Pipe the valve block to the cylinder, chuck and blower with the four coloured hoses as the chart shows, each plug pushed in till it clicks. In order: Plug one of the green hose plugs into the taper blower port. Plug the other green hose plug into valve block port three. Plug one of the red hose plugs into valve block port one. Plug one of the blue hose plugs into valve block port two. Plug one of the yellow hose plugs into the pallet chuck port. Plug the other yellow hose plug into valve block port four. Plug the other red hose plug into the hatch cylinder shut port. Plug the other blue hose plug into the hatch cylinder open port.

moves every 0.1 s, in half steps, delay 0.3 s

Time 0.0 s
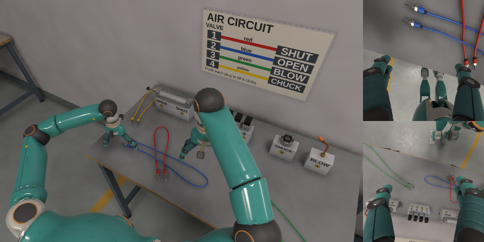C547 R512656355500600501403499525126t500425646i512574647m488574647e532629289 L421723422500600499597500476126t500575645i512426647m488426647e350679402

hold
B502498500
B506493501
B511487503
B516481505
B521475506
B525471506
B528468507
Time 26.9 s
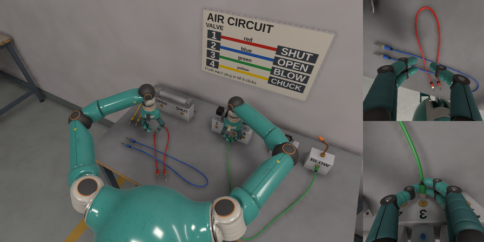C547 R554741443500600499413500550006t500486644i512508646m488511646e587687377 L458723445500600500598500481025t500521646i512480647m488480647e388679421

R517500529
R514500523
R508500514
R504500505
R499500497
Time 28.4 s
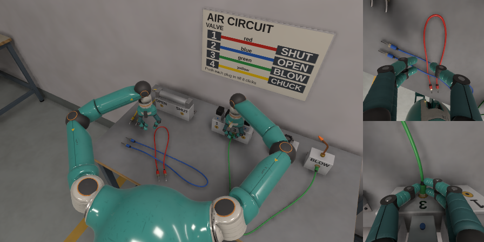C547 R556740446500600499414500551003t500488644i512506645m488510646e586687379 L452722451500600499600500499025t500521646i512480647m488480647e385678420

R417490456502574501500m500502500
R415494455502576501500
R416496458500576500500
R415500459500578500500e472490527
R415502459502578501500
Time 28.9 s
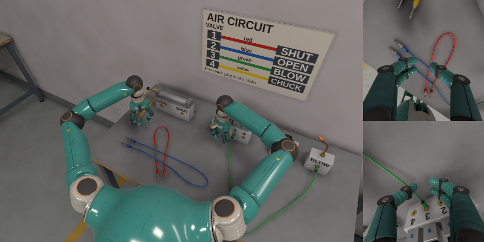C547 R537732435500600502450499587024t500479646i512520647m488520647e586682378 L444720457500600500597500523025t500521646i512480647m488480647e381677418

R416502458502578501500
R415500459500578500500
R415502459500576500500 L500500500
R413504458500574500500
R408504455500574500500e433486536
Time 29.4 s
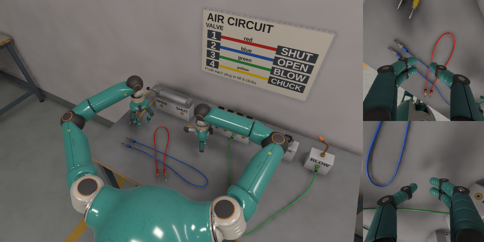C547 R512732422502600502527497596024t500479646i512520647m488520647e575680388 L444720457500600500597500522025t500521646i512480647m488480647e381677419

R406504454500570500500
R402506454500562500500
R402510454498552499500
R421518461498538499500
R442524472499526502500
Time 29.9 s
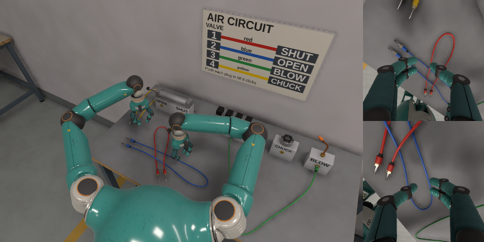C547 R490733412504600501577496563024t500479646i512520647m488520647e560678396 L444720457500600500597500522025t500521646i512480647m488480647e382677419

R471518487
hold
R500500500500500500500
hold
R499502497500502500500
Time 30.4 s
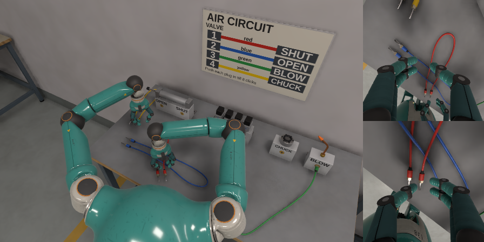C547 R471737403504600498593496536024t500479646i512520647m488520647e543679401 L444720457500600500597500522025t500521646i512480647m488480647e382677419

R499512486502508501500
R499522476502514501500
R499526476500512500500
R497528475500508500500e485446493
R499530483500508500500e480392483
